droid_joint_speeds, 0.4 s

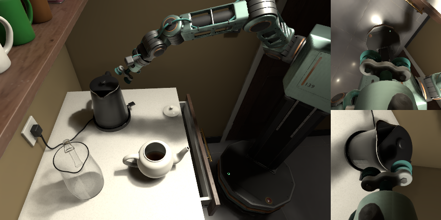R joints 126 7 -52 74 -20 -19 145, 639 -652 1179, 39 -54 -75, 23 -73 65, 40. L joints 167 -6 60 78 60 -82 152, 380 -48 1410, 2 -8 -100, -46 -89 6, 40. Torso joints 738. Camera 1023 -141 1633, -55 -42 -72, -63 77 3

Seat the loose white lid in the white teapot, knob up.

[0.30, -0.03, -0.02, 0.92, -0.28, 0.52, -0.23, 0.00, 0.01, 0.02, -0.01, 0.02, 0.00, 0.00, -0.01, 0.00, -0.003]
